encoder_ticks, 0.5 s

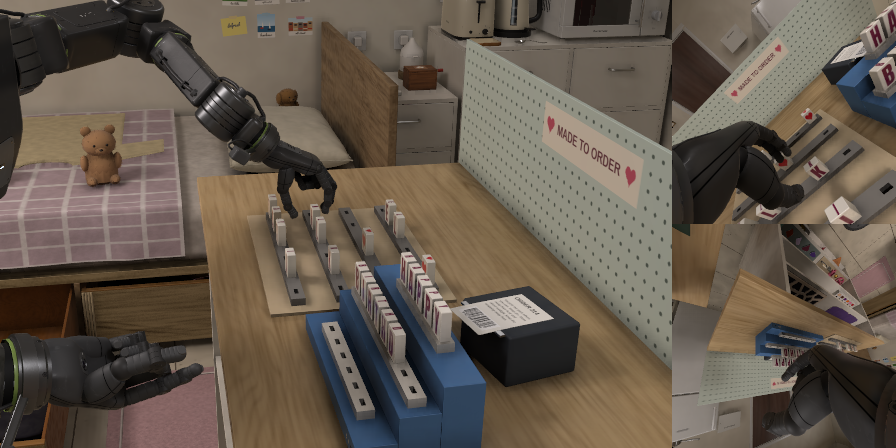R joints 32 101 -64 131 -113 -18 50, 453 -296 225, 94 23 25, 2 70 -71, 29, tips 12 11 104, 12 68 105, 5 37 62, -9 34 56, -18 33 50. L joints 102 78 -122 127 29 -60 87, 480 335 125, 16 5 -99, -95 -27 -17, 36, tips 13 -15 104, 20 -63 106, 5 -64 105, -8 -34 55, -18 -33 50. Torso joints 767. Base. Camera 650 -930 627, -9 92 -38, 99 10 1
2408,3202,1316,3533,760,1846,2621,29,12,11,104,12,68,105,5,37,62,-9,34,56,-18,33,50,3206,2941,656,3499,2379,1360,3036,36,13,-15,104,20,-63,106,5,-64,105,-8,-34,55,-18,-33,50,767,0,0,2048

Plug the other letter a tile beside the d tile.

2409,3201,1318,3532,761,1848,2622,29,12,11,104,13,68,105,5,37,62,-9,34,55,-18,33,50,3163,3222,679,3448,2394,1580,2792,36,13,-14,104,20,-64,106,5,-64,105,-8,-33,55,-17,-33,50,766,0,0,2048
